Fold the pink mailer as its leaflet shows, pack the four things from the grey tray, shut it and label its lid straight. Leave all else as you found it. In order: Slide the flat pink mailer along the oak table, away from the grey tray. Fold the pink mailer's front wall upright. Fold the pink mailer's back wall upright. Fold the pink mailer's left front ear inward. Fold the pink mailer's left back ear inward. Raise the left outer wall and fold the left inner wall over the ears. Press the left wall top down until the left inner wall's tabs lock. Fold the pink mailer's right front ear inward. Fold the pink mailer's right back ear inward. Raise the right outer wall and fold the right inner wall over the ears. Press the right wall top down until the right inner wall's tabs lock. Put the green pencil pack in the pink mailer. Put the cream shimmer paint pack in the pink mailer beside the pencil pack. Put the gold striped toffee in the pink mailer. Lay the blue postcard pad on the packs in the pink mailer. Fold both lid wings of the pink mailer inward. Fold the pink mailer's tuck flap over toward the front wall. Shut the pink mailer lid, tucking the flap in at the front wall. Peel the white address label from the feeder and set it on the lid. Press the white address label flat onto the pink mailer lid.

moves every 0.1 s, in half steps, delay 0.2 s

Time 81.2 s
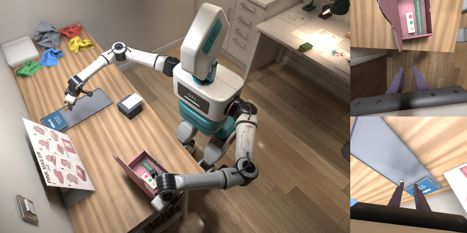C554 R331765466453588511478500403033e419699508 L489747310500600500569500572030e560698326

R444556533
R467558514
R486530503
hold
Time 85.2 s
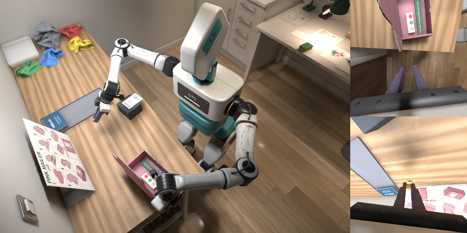C554 R380758433446583486525500403016e422697516 L489747310500600500569500572030e560698326

R608502428500472500500e484478437
R608502428498472502500e488476425
R604502424498474502500e491474410
R597506416498474500500e496478400
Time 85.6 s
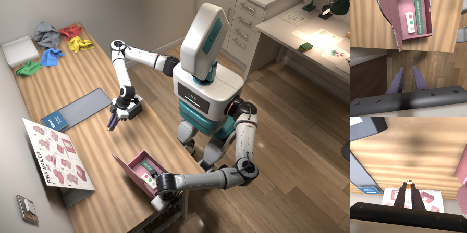C554 R407758415449582473546500411016e419692504 L489747310500600500569500572030e560698326

R587510407498474500500
R574514397498472502500
R562516388498476502500
R553520383498484500500
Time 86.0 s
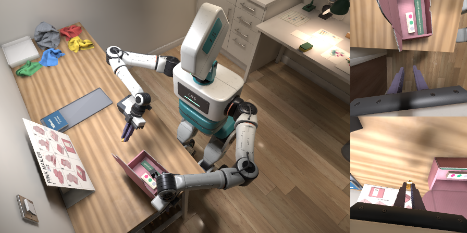C554 R428759397454581463563500422016e418687482 L489747310500600500569500572030e560698326

R546520389498490500500
R537516406e533508412
R524510434
R510506469
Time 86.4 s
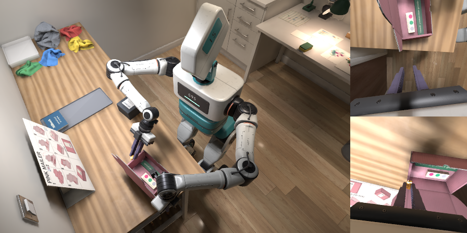C554 R440763376458580458572501430016e423689457 L489747310500600500569500572030e560698326

hold
hold
hold
hold
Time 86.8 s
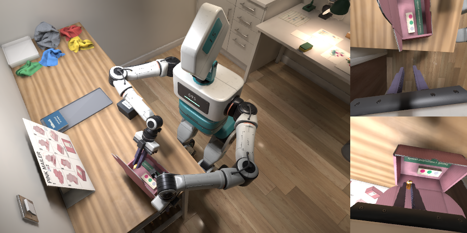C554 R445765364459580456573500431016e427690449 L489747310500600500569500572030e560698326

hold
R496498500
hold
R498500500
hold
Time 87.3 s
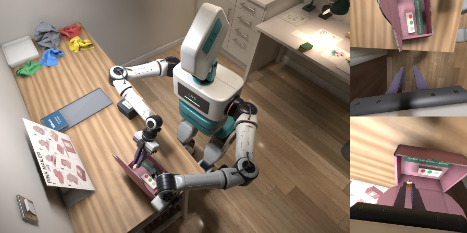C554 R444765364459580456573500431016e427690449 L489747310500600500569500572030e560698326

hold
R500536500
R500570500
R500584500
R500580500
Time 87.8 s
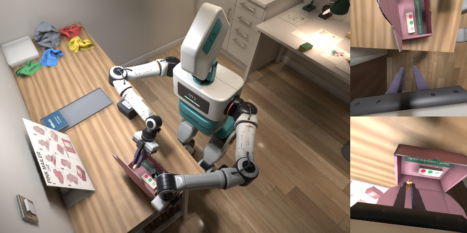C554 R444767364459580457573500431016e427691449 L489747310500600500569500572030e560698326

R502562500
R500538500500500500512
R500518502
hold
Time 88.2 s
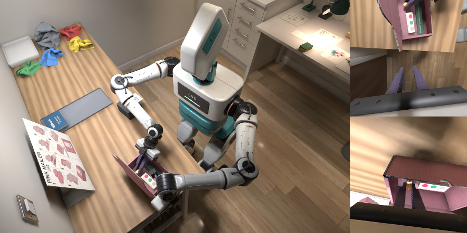C554 R444784364458580456573500431016e427701446 L489747310500600500569500572030e560698326

hold
hold
hold
hold
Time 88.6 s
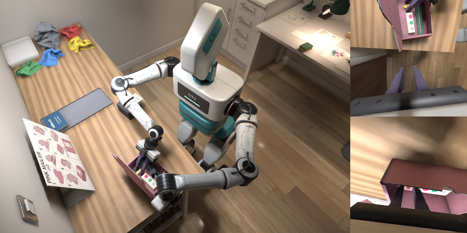C554 R444786364458580457573500431028e427702445 L489747310500600500569500572030e560698326

hold
R500460500
R500418500
R498390504
R497384516500506498500
R493408551503538488500
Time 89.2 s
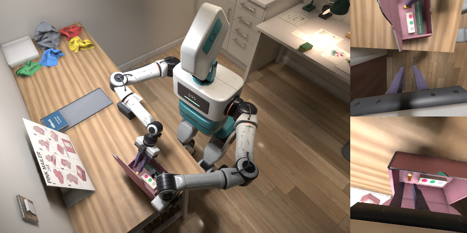C554 R444775364458580456573500431028e426697447 L489747310500600500569500572030e560698326

R489444587509570475540e505460516
R486474609510586471540
R485490617510590471540
R485496619510590469540
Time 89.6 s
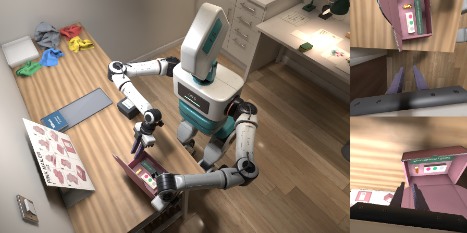C554 R442757378457586474545496411028e426686453 L489747310500600500569500572030e560698326

R485496619506590470540
R485498621498590470540
R485498621488590473540e471512626
R485496621484592475526
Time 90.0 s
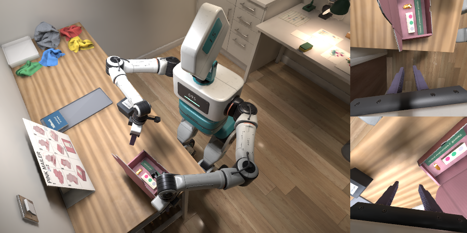C554 R439755403471596504479497402078e422685463 L489747310500600501569500572030e560698326

R487496617484590475500
R488498605485580479500
R489498587489566483500
R493500551495538488500
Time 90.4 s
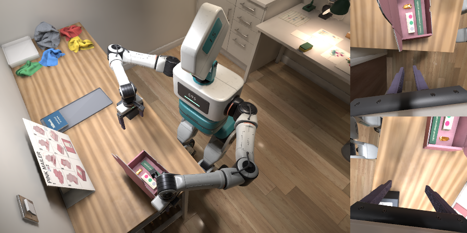C554 R436754429493600503422497437115e417690494 L489747310500600501569500572030e560698326

hold
R500502502502502500500
hold
hold
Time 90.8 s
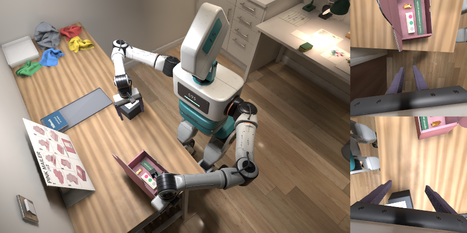C554 R434754438500600500410500457115e420695511 L489747310500600500569500572030e560698326

hold
B500500503
B500500508
B500500515
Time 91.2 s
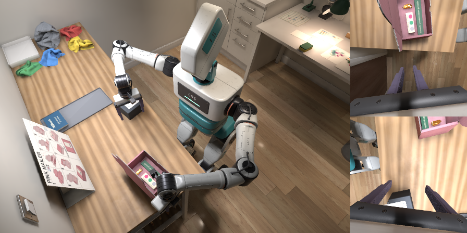C554 R435754438500600500410500457115e420695511 L489747310500600500569500572030e560698326

R500500498 B500500521
B500500527
L502500500 B500500532
B500500537
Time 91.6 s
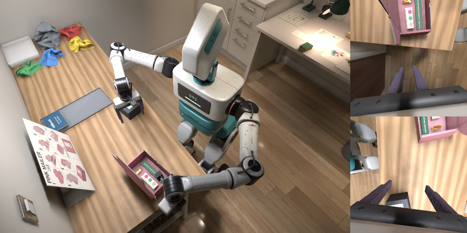C554 R435754432500600500412500452115e418695506 L497747307500600500565500576030e565698327

B500500543
R500500498 B500500549
L502500498 B500500553
B500500557
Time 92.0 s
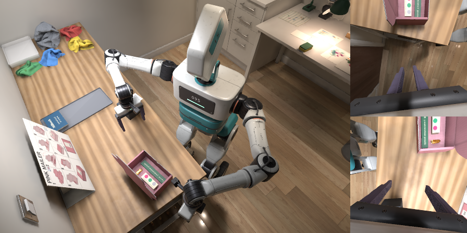C554 R439754419500600500418500442115e413695491 L515747303500600500556500583030e580698330

B500500562
B500500566
B500500570
B500500573
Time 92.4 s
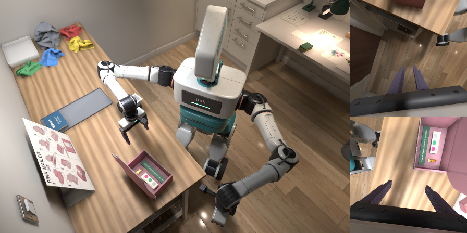C554 R446754400500600501430500428115e408695467 L543747300500600500540500592030e601698338

B500500576
L502500502 B500500578
R502500500 B500500580
B500500582
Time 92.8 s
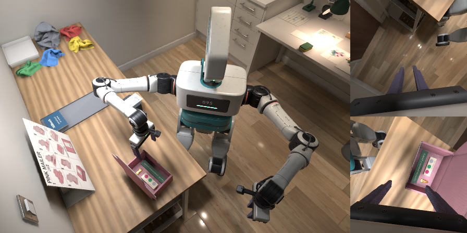C554 R461754380500600501448501414115e408695437 L577747303500600500518500598030e624698354

B500500583
B500500584
L500500500 B500500584
B500500584
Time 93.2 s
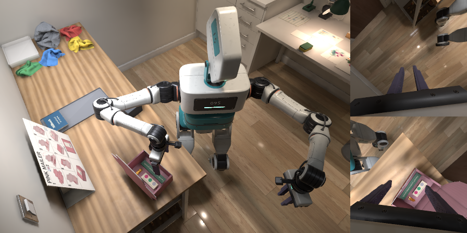C554 R482754361500600501471501404115e416695403 L614747317500600500493500600030e647698377

B500500584
B500500583
B500500582
B500500580
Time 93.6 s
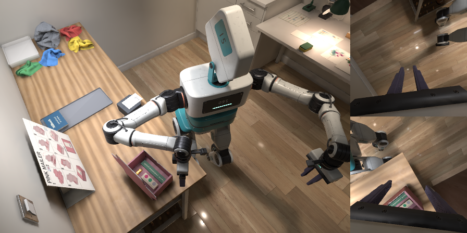C554 R508754348500600501497501400115e433695372 L646747339500600500467500595030e663698406

B500500578
B500500575
B500500572
B500500569
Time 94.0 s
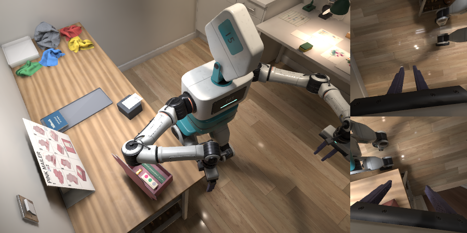C554 R534754342500600500521501402115e457695347 L671747367500600500445500584030e671698437

B500500565
L500500498 B500500561
B500500556
B500500552
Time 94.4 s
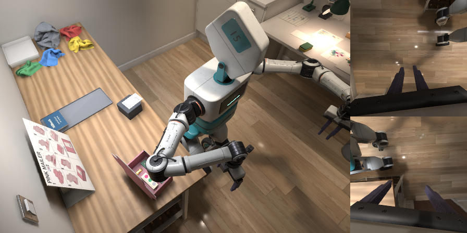C554 R557754343499600500541501409115e481695331 L686747395499600500429500571030e671698464

B500500547
R498500498 B500500542
B500500536
L498500498 B500500531
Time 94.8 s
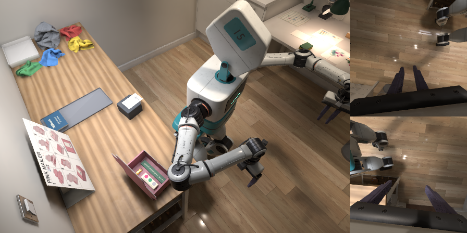C554 R574754346499600500555500416115e501695322 L693747418500600500419500559030e668698484

B500500525
B500500519
B500500513
R498500500 L500500498 B500500507
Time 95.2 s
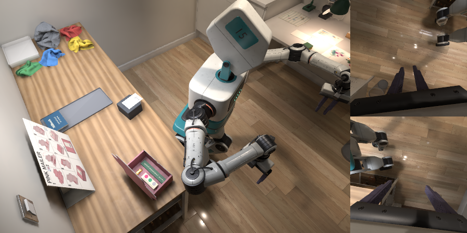C554 R582754349499600500561500421115e514695319 L695747430500600500415500552030e664698496

hold
hold
hold
hold
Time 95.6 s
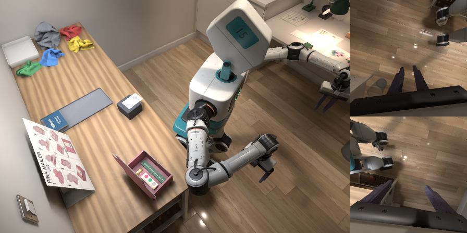C554 R585754350500600500563500423115e517695318 L696747433500600500413500550030e663698498

B498500498
B492500490
B483500478
R496500500 B474501465
L496498498 B466502454
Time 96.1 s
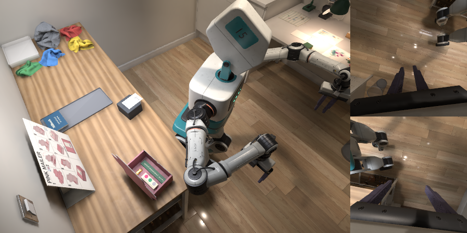C554 R583754350499600500562501422115e514695319 L695747432499600500414499551030e662698498

B459502445
R498498500 B452502437
L498498498 B448503430
B445504426
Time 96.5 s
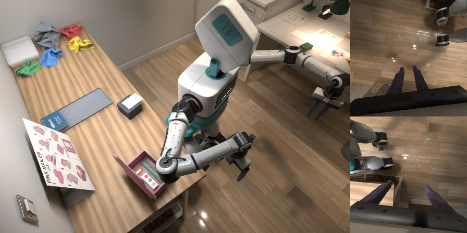C554 R557754354499600500551501414115e485695332 L679747420499600500422499562030e656698489

R500500502 B444504425
B444504425
B446504427
B449504431
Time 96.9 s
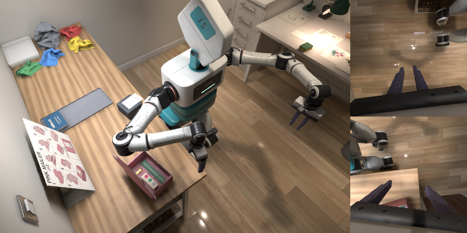C554 R515754368500600500531500405115e441695363 L649747405500600501437499578030e642698478

B454503438
B460502446
L502502500 B467501456
R502500498 B475501467
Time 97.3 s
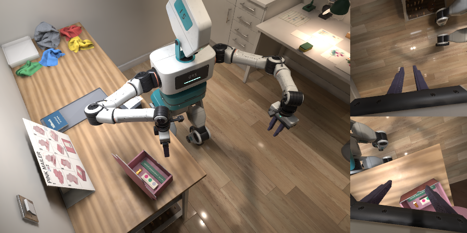C554 R483754387500600500513500401115e406695401 L621747399500600501453499588030e627698470

L504502500 B484500479
L504502500 B494500491
R504502498 L504502500
hold
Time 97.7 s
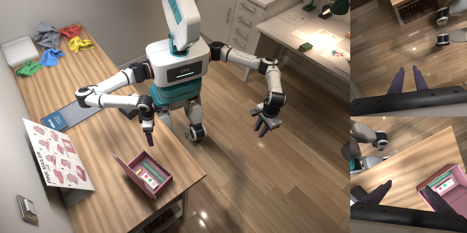C554 R464754404500600500500500400115e392695422 L603747398500600500465500594030e619698468

R500500500 L500500500
hold
hold
hold
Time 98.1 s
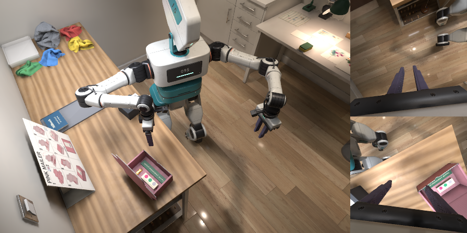C554 R464754403500600500500500400115e392695422 L603747397500600500465500594030e619698468

R446502497500508500500
R392506496500518500500
R370508500500522500500
R372508502500520500500
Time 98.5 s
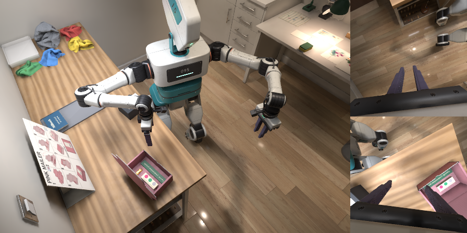C554 R460754403499600500497500400115e389697425 L603747397500600500465499594030e619698468

R374508507500520502500
R375508513500520502500
R375506519500520502500e474548596
R375506527500520502500e480542599
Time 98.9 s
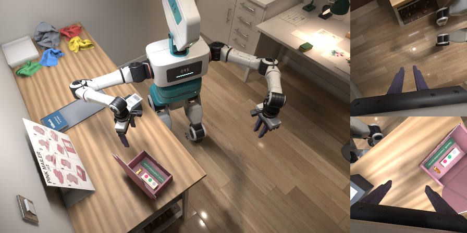C554 R432756403501600500481500402115e374708448 L603747397500600500465500594030e619698468

R378508533500522502500e486520603
R378508539500522502500e492494605
R381506547500520502500e498470608
R383504553500520502500e506452604
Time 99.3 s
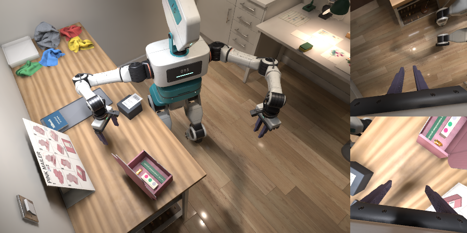C554 R405758409501600500466500406115e369716470 L603747397500600500465500594030e619698468

R387502557500520502500e516440595 Le500496498
R387504561500520502500e519454581
R387504563500522502500
R389506561500522502500
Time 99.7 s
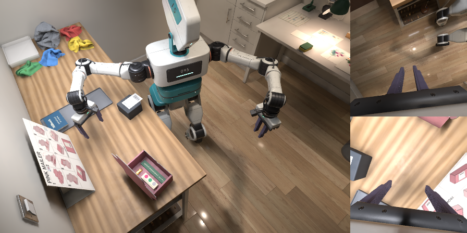C554 R382759418501600500454500411115e370706493 L603747397500600500465500594030e619698468

R391506562500520502500
R391504562500520502500e512500527
R389504563500520502500e507502516
R389506563500520502500e502502506
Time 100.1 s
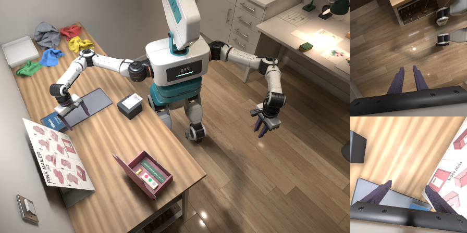C554 R354760433501600500439500421115e373703505 L603747397500600500465500594030e619697468

R391506562500518502500e498500496
R391510558500516502500e491500481
R390526543502510502500e486504461
R395546522e476512435
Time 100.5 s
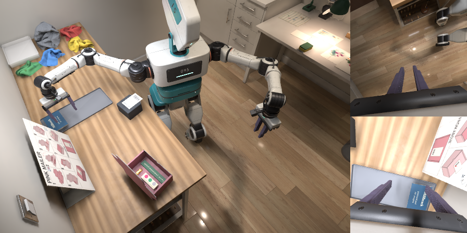C554 R330761447501600499428500431115e374704507 L603747397500600500465500594030e619698468

R416558499
R441558481
R469536482
hold
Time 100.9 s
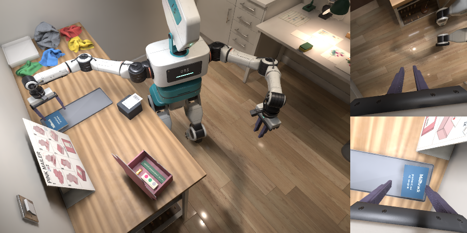C554 R308770453501600500425501434115e370706495 L603747397500600500465500594030e619698468

hold
hold
R500502496
hold
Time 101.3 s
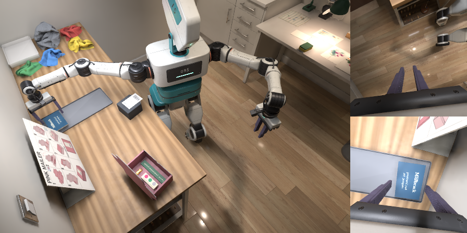C554 R304774451500600500425500434115e369708489 L603747397500600500465500594030e619698468

R502514496
R502540494
R500552492
R500546496
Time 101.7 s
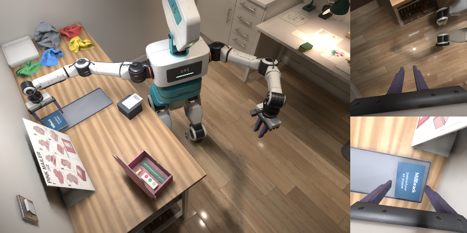C554 R304775451500600500425500434115e369708489 L603747397500600500465500594030e619698468

R500530500
R500512500
hold
hold
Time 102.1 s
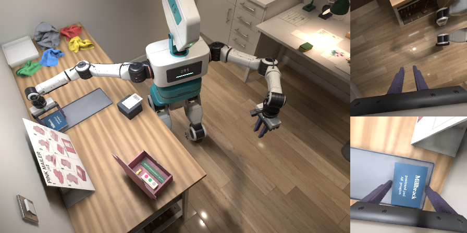C554 R304785450500600500425500434115e369712488 L603747397500600500465500594030e619698468

R500500502500500500486
hold
R500500500
hold
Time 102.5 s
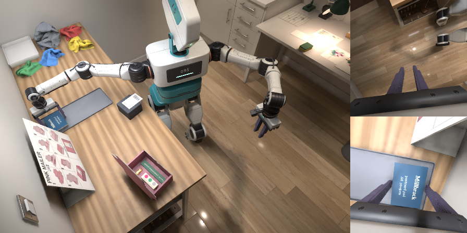C554 R305785450500600500425500434115e369712488 L603747397500600500465500594030e619698468

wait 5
R502500502
hold
hold
hold
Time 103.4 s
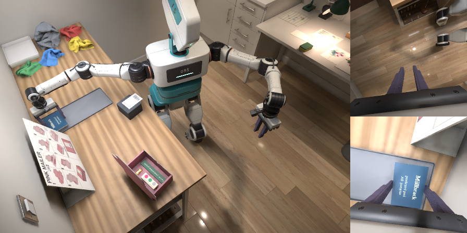C554 R305785450500600500425500434105e369712488 L603747397500600500465500594030e619698468

R502458500
R510418505e503472524
R539410522
R568422534
